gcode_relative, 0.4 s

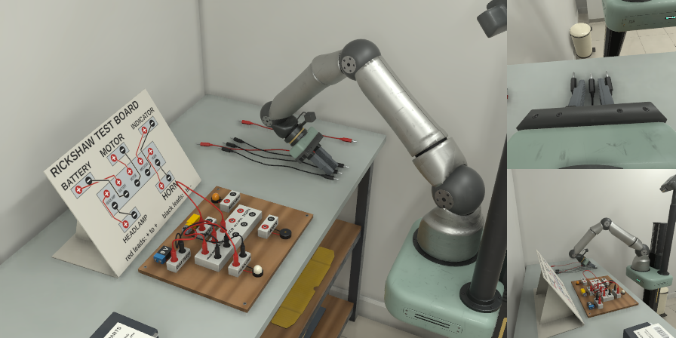R 412 -176 15, -81 -1 -59, -1 100 0, 24. Camera -100 1265 1048, 39 -73 -56, -89 -46 -2

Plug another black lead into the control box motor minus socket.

G91 G1 X0.1 Y-0.1 Z-0.3 A0.0 B-0.1 C0.0 S0.1
